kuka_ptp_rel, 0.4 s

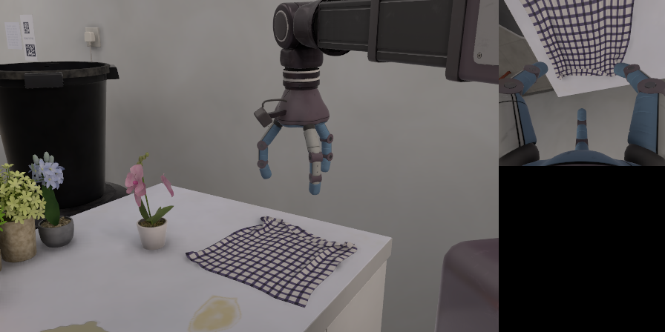R joints -12 108 108 -3 -89 10, 701 126 1118, 3 -4 -100, 100 3 3, 109, tips 0 -64 147, 53 31 147, -53 31 147. Torso joints 884. Camera -77 369 1367, 94 -18 -28, -19 -98 0

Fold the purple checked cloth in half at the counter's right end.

PTP_REL {A1 0.42, A2 0.8, A3 0.8, A4 -2.98, A5 1.24, A6 -1.44}
GRIP(81.2)
SET_thumb({thumb_x 0.0, thumb_y 10.4, thumb_z 0.1})
SET_index({index_x -11.0, index_y -6.2, index_z 0.0})
SET_middle({middle_x 10.9, middle_y -7.2, middle_z -0.1})
